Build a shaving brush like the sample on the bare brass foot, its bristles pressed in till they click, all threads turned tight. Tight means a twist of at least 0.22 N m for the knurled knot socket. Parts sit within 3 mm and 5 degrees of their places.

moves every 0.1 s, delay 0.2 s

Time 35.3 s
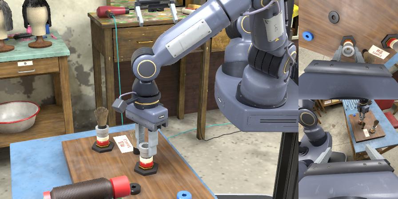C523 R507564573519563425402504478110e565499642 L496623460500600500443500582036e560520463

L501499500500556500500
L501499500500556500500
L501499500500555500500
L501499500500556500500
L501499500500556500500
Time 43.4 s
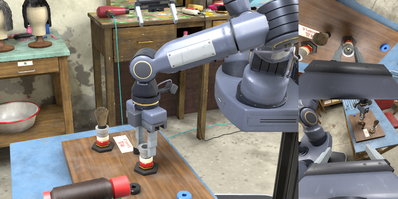C523 R507564572519563425402504478110e564499642 L496624459500600500550500414037e568538447

L501499500500522500500
L501499501500508500500
hold
hold
L501499501499500500500
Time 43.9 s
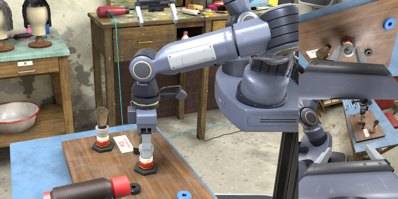C523 R507564572519563425402504478110e564499642 L496624459500600500504500400047e569541445

hold
hold
hold
L501499501500477500500
L501499501500454500500
L501499501500442500500e498491506
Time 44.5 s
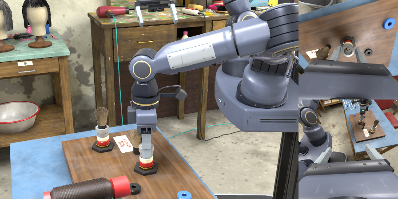C523 R507564572519563425402504478110e564499642 L496624459500600500503500400047e569541445

L501499501500441500500
L501499501500441500500
L501498501500440500500
L501499501500441501500
L501499501500442500500
